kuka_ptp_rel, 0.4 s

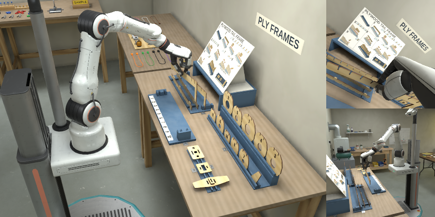R joints -41 13 105 -67 49 67, 608 323 226, 14 -7 -99, 99 -8 15, 0, tips 21 56 176, 23 76 178, 9 64 89, -14 61 80, -31 59 72. Torso joints 549. Base. Camera 101 -1164 1051, 21 80 -56, 97 -26 0

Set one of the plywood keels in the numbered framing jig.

PTP_REL {A1 -0.45, A2 -10.22, A3 15.89, A4 -3.83, A5 -1.69, A6 6.07}
